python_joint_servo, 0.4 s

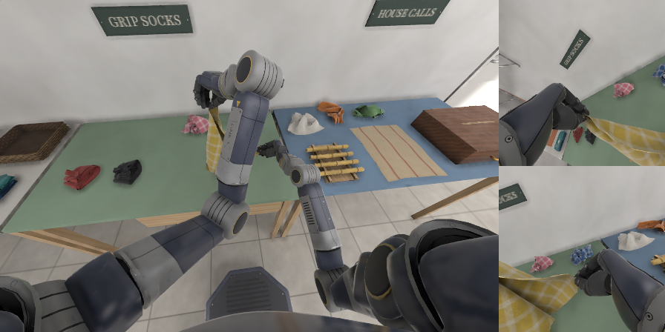R joints 36 8 -40 103 23 -42 44, 568 -109 990, 45 70 -55, 88 -45 14, 0, tips 18 46 123, 22 54 127, 6 40 122, -12 47 121, -28 49 110. L joints -44 64 7 79 -67 -100 20, 568 46 1212, 25 39 -89, -85 -36 -40, 0, tips 12 -46 123, 21 -50 125, 4 -53 127, -13 -47 122, -28 -49 109. Torso joints 638. Base. Camera 108 -10 1492, 61 -7 -79, -12 -99 0
right.servo_j([0.629, 0.147, -0.694, 1.798, 0.407, -0.733, 0.762])
right.gripper.move(0.000)
right.move_thumb(0.018, 0.046, 0.123)
right.move_index(0.022, 0.054, 0.127)
right.move_middle(0.006, 0.040, 0.122)
right.move_ring(-0.012, 0.047, 0.121)
right.move_little(-0.028, 0.049, 0.110)
left.servo_j([-0.764, 1.110, 0.118, 1.373, -1.172, -1.749, 0.353])
left.gripper.move(0.000)
left.move_thumb(0.012, -0.046, 0.123)
left.move_index(0.021, -0.050, 0.125)
left.move_middle(0.004, -0.053, 0.127)
left.move_ring(-0.013, -0.047, 0.122)
left.move_little(-0.028, -0.049, 0.109)
torso.move(0.638)
base.move(0.000, 0.000, 0.000)

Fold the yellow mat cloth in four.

right.servo_j([0.643, 0.300, -0.705, 1.869, 0.448, -1.000, 0.663])
right.move_thumb(0.019, 0.075, 0.107)
right.move_index(0.019, 0.031, 0.117)
right.move_middle(0.005, 0.038, 0.121)
left.servo_j([-0.733, 0.977, 0.217, 1.675, -0.945, -1.645, 0.183])
left.move_thumb(0.019, -0.075, 0.108)
left.move_index(0.019, -0.030, 0.116)
left.move_middle(0.005, -0.041, 0.121)
torso.move(0.639)
